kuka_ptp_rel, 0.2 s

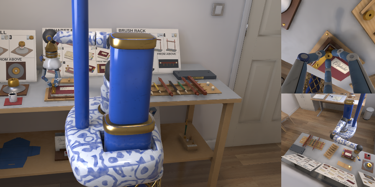R joints 14 86 92 98 -86 91 165, 471 268 853, 2 -1 -100, 15 -99 1, 21, tips 0 -17 146, 17 10 147, -16 9 146. Torso joints 509. Base. Camera -1033 200 1476, 88 -24 -41, -23 -97 6

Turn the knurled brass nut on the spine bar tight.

PTP_REL {A1 0.05, A2 0.27, A3 0.21, A4 -0.01, A5 -0.06, A6 0.30, A7 -21.84}
GRIP(26.6)
SET_thumb({thumb_x 0.0, thumb_y -1.1, thumb_z 0.0})
SET_index({index_x 1.6, index_y 0.9, index_z 0.1})
SET_middle({middle_x -1.0, middle_y 0.8, middle_z 0.0})
